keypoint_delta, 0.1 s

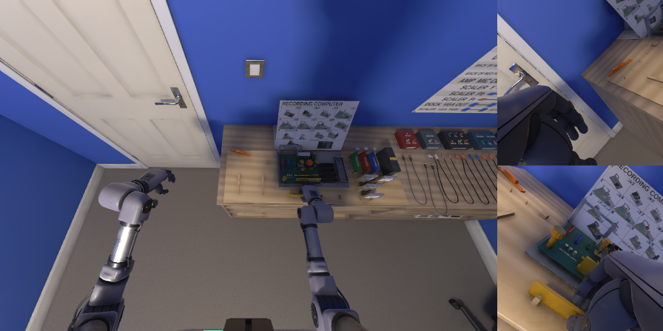R 288 884 221, 0 100 9, 1 -9 100, 11, tips 15 33 124, 22 59 125, 5 59 125, -11 40 66, -27 38 60. L -341 681 213, 0 100 0, -26 0 -96, 32, tips 15 -23 124, 23 -71 125, 5 -70 125, -11 -40 66, -27 -38 59. Base. Head 0 66. Camera 926, 0 91 41, 100 0 0

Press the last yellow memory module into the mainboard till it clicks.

R500500500500499508500501492t500503500i499494500m500495500r500500500l500500500 Lt501500500i500500500m500499500r500500500l500500500
